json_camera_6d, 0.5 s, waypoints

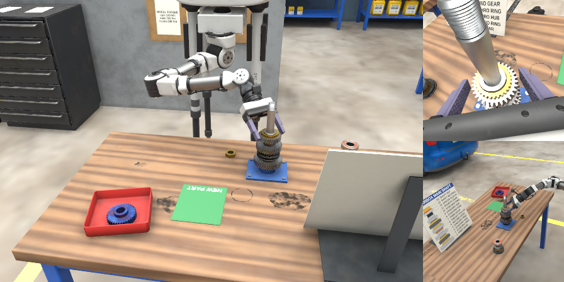R 193 -24 1132, 36 87 -33, -90 24 -36, 86. Base. Camera 726, -2 -85 -52
{"arm": {"position": [0.193, -0.024, 1.132], "rotation": [0.234, -0.433, -0.871, -0.902, 0.238, -0.361], "gripper": 0.086}, "base": [0.000, 0.000, 0.000]}

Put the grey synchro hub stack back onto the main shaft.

{"arm": {"position": [0.189, -0.030, 1.141], "rotation": [0.239, -0.434, -0.869, -0.897, 0.243, -0.368], "gripper": 0.100}, "base": [0.000, 0.000, 0.000]}
